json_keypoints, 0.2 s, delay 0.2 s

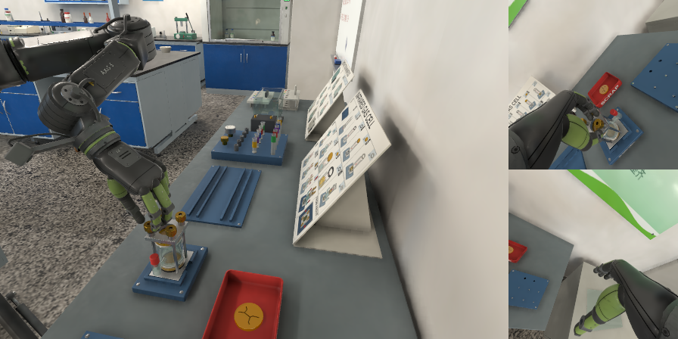R 501 -147 423, 0 0 -100, 100 0 0, 96, tips 15 -12 123, 21 106 124, 4 106 125, -13 107 122, -28 104 102. L 443 234 141, 8 10 -99, -100 -5 -8, 25, tips 15 -27 124, 24 -67 126, 6 -67 125, -10 -40 66, -22 -39 59. Base. Camera 787 -55 467, -38 79 -48, 90 44 1
{"right": {"points": [501.7, -147.2, 543.3, 443.4, -147.3, 423.4, 559.4, -147.3, 423.1], "thumb": [14.9, -12.0, 123.1], "index": [21.1, 105.6, 124.2], "middle": [3.9, 106.3, 125.3], "ring": [-12.5, 106.7, 121.6], "little": [-28.1, 104.4, 102.2]}, "left": {"points": [434.0, 221.1, 260.0, 421.1, 232.5, 139.1, 465.8, 234.6, 142.9], "thumb": [14.7, -27.2, 124.1], "index": [23.9, -66.9, 125.5], "middle": [6.5, -67.2, 125.4], "ring": [-9.8, -40.4, 65.6], "little": [-21.6, -39.4, 59.1]}, "base": [0.0, 0.0, 0.000]}

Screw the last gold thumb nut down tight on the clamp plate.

{"right": {"points": [502.5, -148.7, 542.9, 444.1, -148.6, 423.2, 560.1, -148.6, 422.7]}, "left": {"points": [449.4, 215.9, 259.6, 431.8, 212.9, 138.8, 458.0, 249.8, 142.6], "thumb": [14.8, -26.9, 124.2], "index": [24.0, -67.6, 125.6], "middle": [6.5, -67.1, 125.5], "ring": [-9.8, -40.4, 65.8], "little": [-21.4, -39.4, 59.1]}, "base": [0.0, -0.1, 0.000]}
